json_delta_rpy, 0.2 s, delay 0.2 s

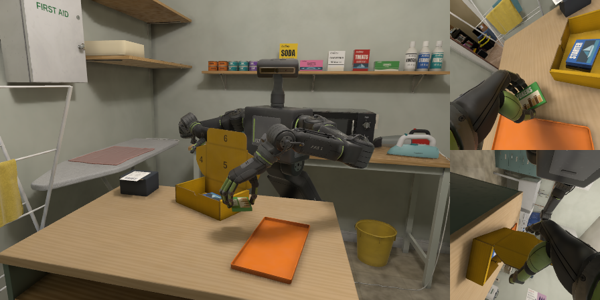R 381 -83 163, 64 60 -48, -69 72 -2, 96, tips 15 -17 120, 21 107 124, 4 112 123, -12 112 119, -28 109 99. L 567 286 106, -3 -4 -100, -78 63 -1, 53, tips 15 -13 125, 21 -81 125, 4 -82 125, -13 -82 122, -28 -78 109. Base. Camera 1188 862 445, -68 -70 -21, -72 69 1

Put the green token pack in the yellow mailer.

{"right": {"position": {"x": 0.3, "y": -0.3, "z": -0.1}}, "left": {"position": {"x": -8.0, "y": -25.9, "z": 3.6}, "rotation": {"roll": 0.1, "pitch": -0.1, "yaw": -7.9}, "grip": 0.40}}
